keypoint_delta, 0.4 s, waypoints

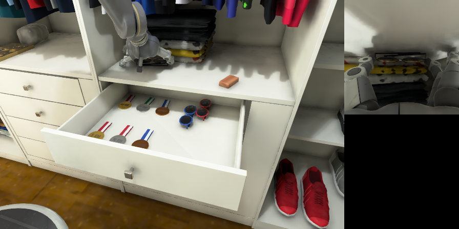R -92 315 845, 11 68 72, -98 -3 17, 130, tips 0 -81 176, 30 117 164, 0 72 179, -30 114 165. Camera 478, -1 57 82, 100 2 0

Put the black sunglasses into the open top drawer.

R507485462487501501517502499t500503501i500494504m500496501r500496502
